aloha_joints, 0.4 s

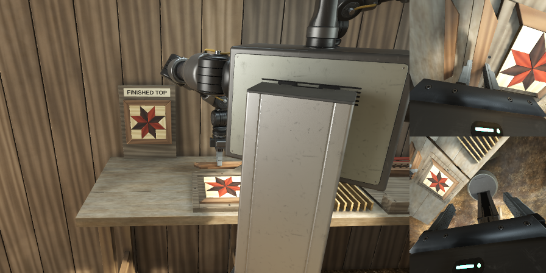R joints 131 0 -88 121 -68 36 -142, 317 13 453, 0 0 -100, 0 -100 0, 110. L joints 85 53 -120 99 -56 -8 -104, 458 415 71, 1 0 -100, -85 -53 -1, 26. Torso joints 862. Base. Camera -673 -91 654, 83 43 -35, 46 -89 2
[1.476, 0.929, -2.094, 1.723, -0.981, -0.147, -1.812, 0.24, 2.284, 0.006, -1.527, 2.103, -1.192, 0.623, -2.475, 1.00, 0.862, 0.000, 0.000, 0.000]

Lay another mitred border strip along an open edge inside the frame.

[1.450, 0.925, -2.086, 1.890, -1.000, -0.249, -1.692, 0.00, 2.285, 0.005, -1.527, 2.103, -1.192, 0.623, -2.475, 1.00, 0.862, 0.000, 0.000, 0.000]
